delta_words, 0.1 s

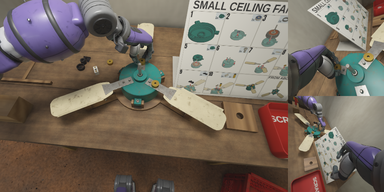R 440 146 163, 1 100 0, -60 0 80, 16, tips 17 25 106, 17 69 108, 6 44 74, -10 40 66. L -9 375 353, 0 100 0, -79 0 -62, 17, tips 16 -32 124, 24 -64 125, 6 -64 124, -10 -40 63. Base. Head 6 61. Camera 469, 0 88 48, 100 0 0

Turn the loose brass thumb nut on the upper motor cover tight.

R right 0 open 1t500500500i500500500m500500500r500500500 L left 1 away 1 cw 25 close 15t501484494i498510497m500508497r500500498 B500500500 E500500
